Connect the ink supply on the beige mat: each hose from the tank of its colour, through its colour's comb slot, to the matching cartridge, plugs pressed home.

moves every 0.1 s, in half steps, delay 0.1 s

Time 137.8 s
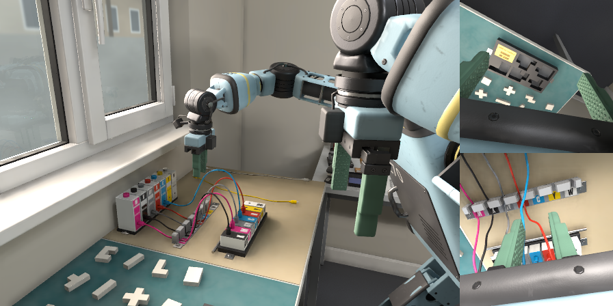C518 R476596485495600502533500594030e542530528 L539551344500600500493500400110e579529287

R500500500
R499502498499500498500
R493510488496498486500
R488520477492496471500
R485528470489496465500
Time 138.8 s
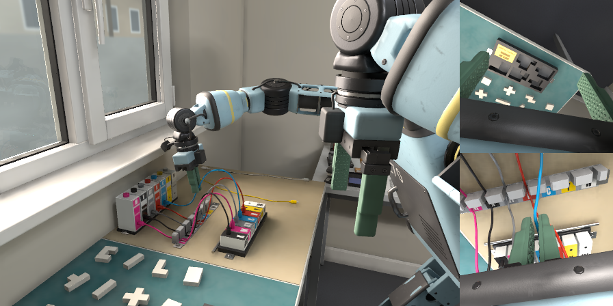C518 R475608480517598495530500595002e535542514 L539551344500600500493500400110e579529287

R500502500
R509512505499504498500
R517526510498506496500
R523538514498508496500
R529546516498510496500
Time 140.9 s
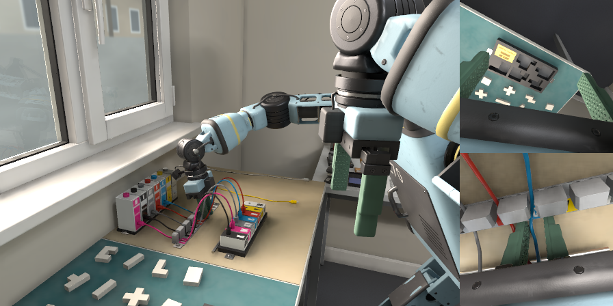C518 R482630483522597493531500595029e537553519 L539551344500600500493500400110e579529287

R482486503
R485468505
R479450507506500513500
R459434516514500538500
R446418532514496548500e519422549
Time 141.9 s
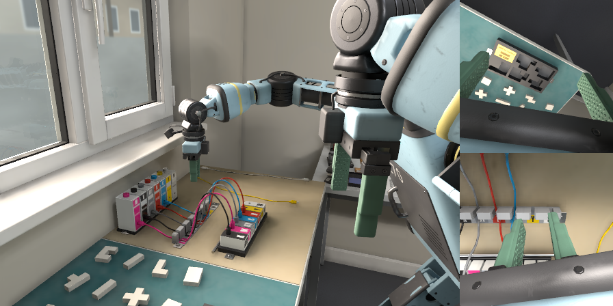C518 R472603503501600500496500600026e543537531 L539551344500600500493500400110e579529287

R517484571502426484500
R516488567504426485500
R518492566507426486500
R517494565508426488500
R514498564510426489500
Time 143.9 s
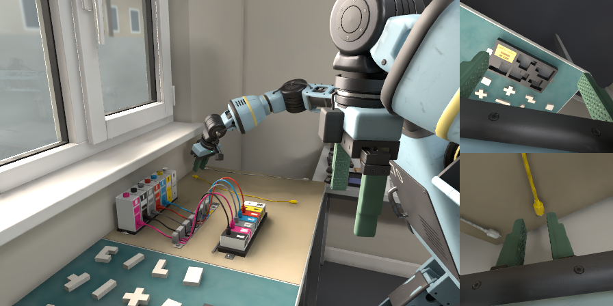C518 R465623566465588531434500425026e557547550 L539551344500600500493500400110e579529287

hold
hold
hold
R494524501500500500495
R490544502500498500500
R494538501
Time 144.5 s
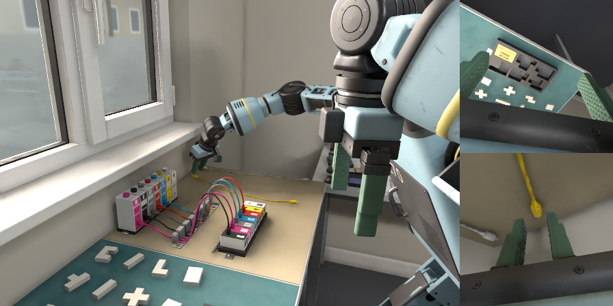C518 R464627566465588531434500425021e555551548 L539551344500600500493500400110e579529287

R498518501
hold
hold
R500502500499500498479
hold
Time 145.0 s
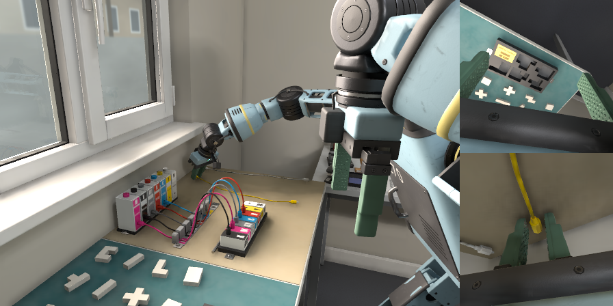C518 R464631566464588531435500424021e555552547 L539551344500600500493500400110e579529287

R501502502500500500500
hold
hold
hold
R518476490
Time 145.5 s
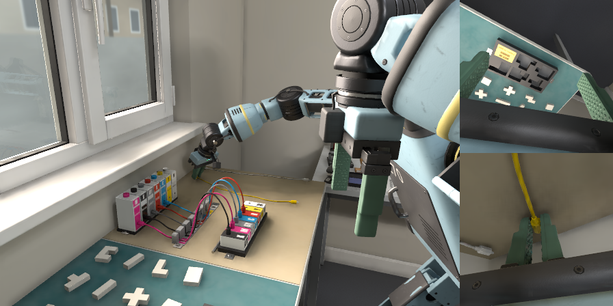C518 R464631566464588530435500424012e555552547 L539551344500600500493500400110e579529287

R533450475500498500500
R536430452499492503500
R533428431496488502500
R518436411494484502500
R501450397493482503500e502468499
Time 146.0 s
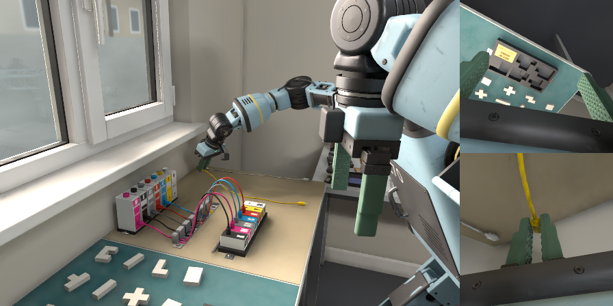C518 R472616554461588527440498420012e564541556 L539551344500600500493500400110e579529287

R488468387493480503500
R481484384493480503500
R472502386492480501500
R468514390492480501500
R465528393493480503500
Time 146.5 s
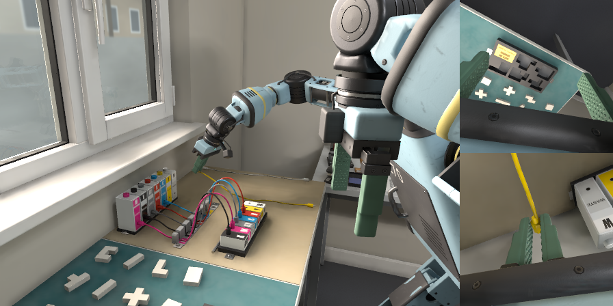C518 R468611527456588515454492412012e559539551 L539551344500600500493500400110e579529287

R464538400493484503500
R467544418494488502500e455522447
R471544438
R480538463
R486528482500498500500
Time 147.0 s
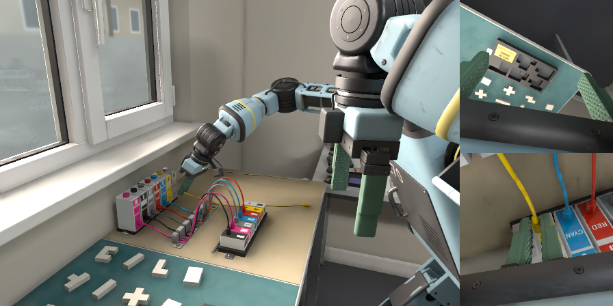C518 R458622501453588504466486407012e545546536 L539551344500600500493500400110e579529287

R493516494
hold
hold
hold
hold
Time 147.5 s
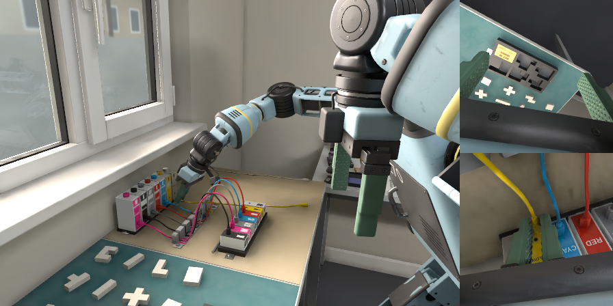C518 R457625500453588504467486407012e544547534 L539551344500600500493500400110e579529287

hold
hold
hold
hold
R494500511
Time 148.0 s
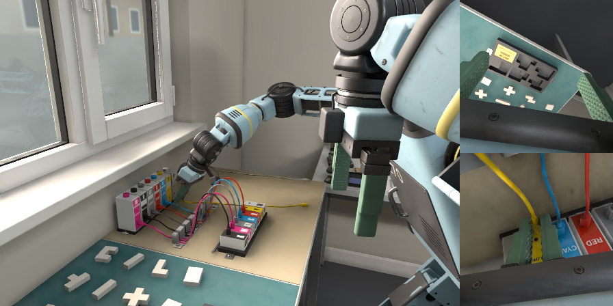C518 R457625500453588504467486407012e544547534 L539551344500600500493500400110e579529287

R489500520
R484500518
R482500510
R483498505
R486498504
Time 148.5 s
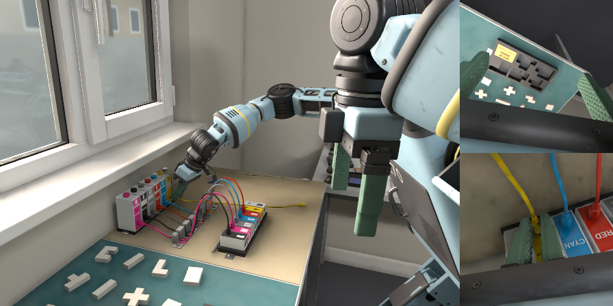C518 R453625503453588504467486407012e544549533 L539551344500600500493500400110e579529287

R490498502
hold
hold
R488498503
R486498504
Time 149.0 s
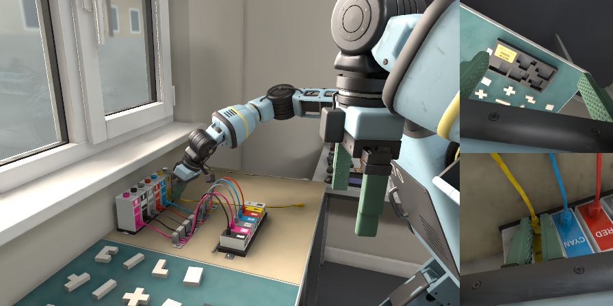C518 R453625504454589504466487407012e543549533 L539551344500600500493500400110e579529287

R481498506
R477498508500500504500
hold
hold
hold
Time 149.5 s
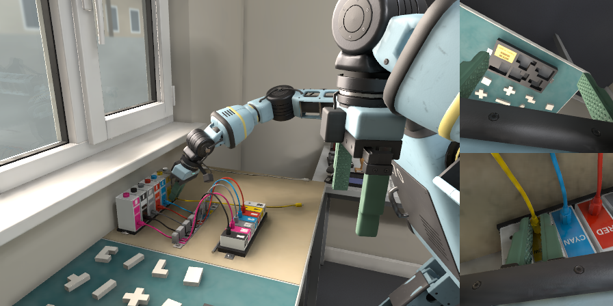C518 R451625504454589503467487407012e543550532 L539551344500600500493500400110e579529287

R490496502
R494496501
R497496499
R502496499502500504510
hold
hold
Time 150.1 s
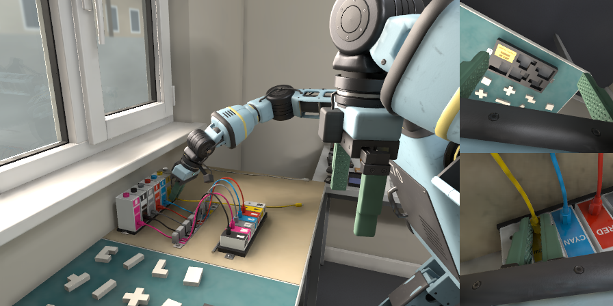C518 R451625504453588504467487407021e543549533 L539551344500600500493500400110e579529287

R502502499
R502498499
R506474499
R515448500500502500500
R546434500500512500500
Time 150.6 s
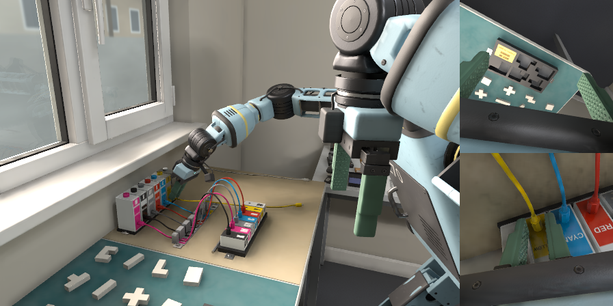C518 R452622504453588504467487407022e544548534 L539551344500600500493500400110e579529287

R579438501502526499504
R597450502503546501500e530450535
R603464501505562502500e518458516
R598472501507572501500e504468498
R594480501506576499500
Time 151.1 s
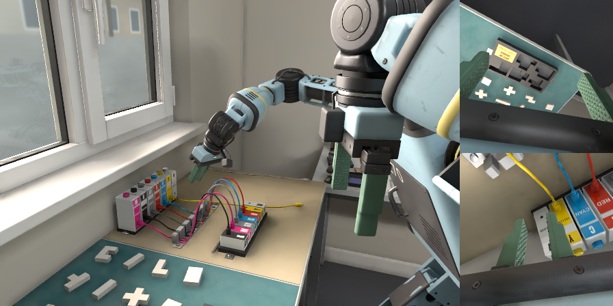C518 R473608504456587520439487422026e551535542 L539551344500600500493500400110e579529287

R588484501506574498500
R586488502507574497500
R583490501507576497500
R581494500505576496500
R579496501505576496500e490502487
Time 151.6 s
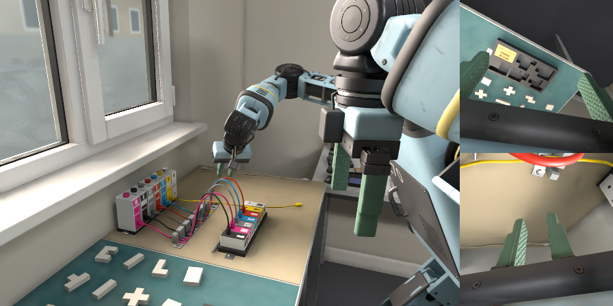C518 R499603504485586549401491485026e548533538 L539551344500600500493500400110e579529287

R579496501505574496500e495500493
R579498501504574494500e498490496
R581500502503576492500e504488505
R581502502502574495500e512498519
R584506503502574495500e521508533
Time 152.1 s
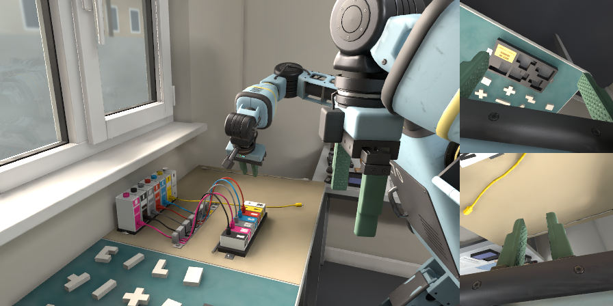C518 R520603504524585548415495552026e549531539 L539551344500600500493500400110e579529287

R589512503499574494500
R590516502499574494500
R597528502499574494500
R597542502498570494500
R584556503498554496500
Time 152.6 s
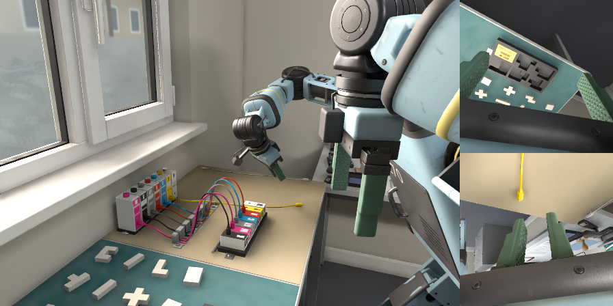C518 R545608505553583519468498595026e562538554 L539551344500600500493500400110e579529287

R564568503498536496500
R538562501499518498500
R514544498
R504524498
hold
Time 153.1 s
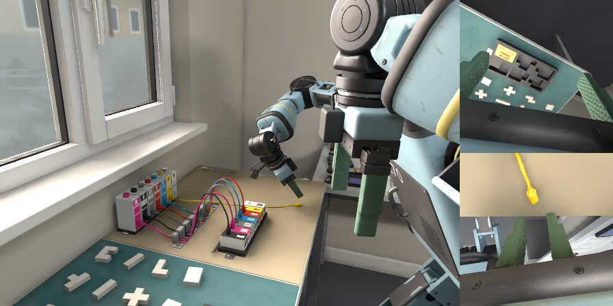C518 R557623505557582506490499600026e567545558 L539551344500600500493500400110e579529287

hold
hold
R496528502498502501495
R494554502
R498546501
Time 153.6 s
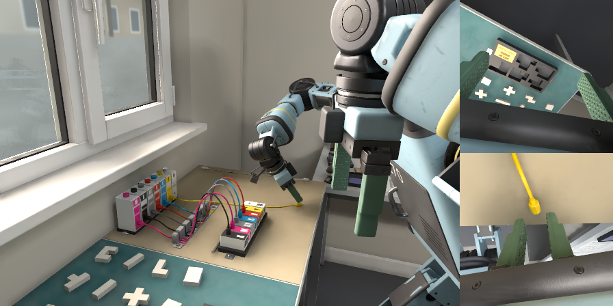C518 R557627505557582505491500600021e567546558 L539551344500600500493500400110e579529287

R500520500
R500506500
R500502500500500500479
hold
hold
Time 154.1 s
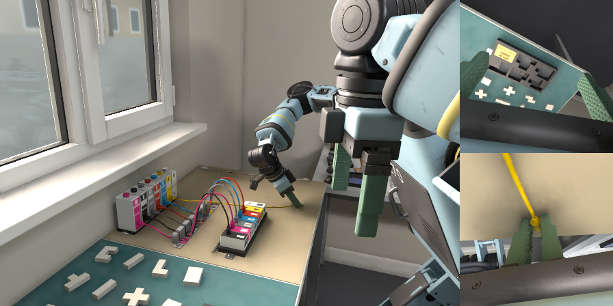C518 R557632505557582505491501600012e566549557 L539551344500600500493500400110e579529287

hold
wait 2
R489470500
R477436497
R463412485e490458491
R454404470e476452480
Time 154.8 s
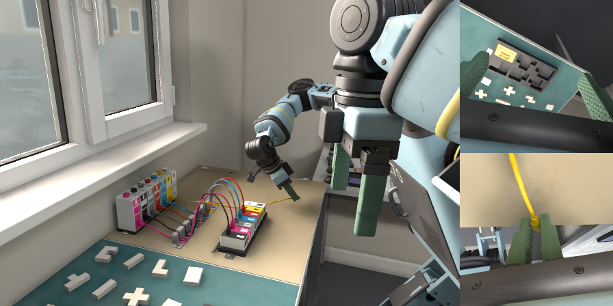C518 R553623505557582505491500600011e566546557 L539551344500600500493500400110e579529287

R444408450
R439422435501500502500
R445444428500506520500
R456466428498514540500
R464488437499520557500
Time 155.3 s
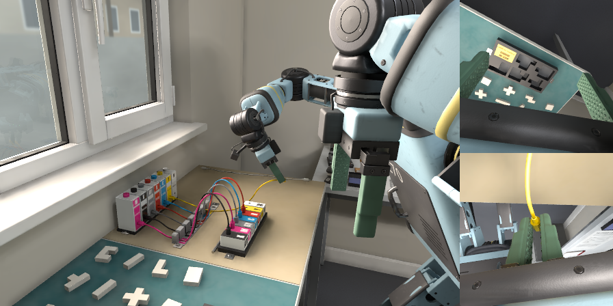C518 R537601487545589502496499600011e556534548 L539551344500600500493500400110e579529287

R466502447501524567500e513464505
R463508464504524570500
R456510478506524569500
R453512492510524568500
R451514504512524569500
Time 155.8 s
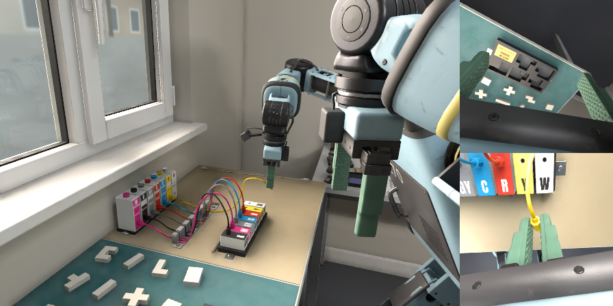C518 R526603478483598505519498598011e557527547 L539551344500600500493500400110e579529287

R451514512517524569500
R452516514520524567500
R452522514522524567500e441532434 Le498500501
R458530514522522560500e439544424
R473530509520518546500
